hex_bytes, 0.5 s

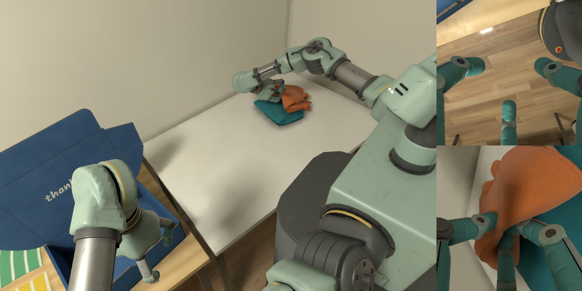R 192 697 983, 69 59 42, -58 80 -18, 4, tips 0 -21 144, 3 -2 143, -6 -2 144. L -200 536 227, 1 100 0, 68 0 73, 59, tips 0 38 147, 33 -19 147, -33 -19 147. Base. Camera 785, -8 71 70, 99 11 0

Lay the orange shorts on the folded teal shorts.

8188CD7DF7E784A7AEC95800800800800800800800800800800800800800800800942800800800800800800800800800800800800
